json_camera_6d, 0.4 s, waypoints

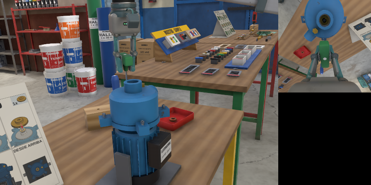R -36 -71 695, 2 95 32, -95 11 -28, 20. Base. Camera 451, -5 -95 -31
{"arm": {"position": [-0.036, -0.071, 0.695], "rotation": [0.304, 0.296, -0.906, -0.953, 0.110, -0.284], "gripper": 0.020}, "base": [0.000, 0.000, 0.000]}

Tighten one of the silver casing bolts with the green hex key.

{"arm": {"position": [-0.037, -0.069, 0.696], "rotation": [-0.713, 0.264, -0.649, -0.700, -0.221, 0.679], "gripper": 0.012}, "base": [0.000, 0.000, 0.000]}
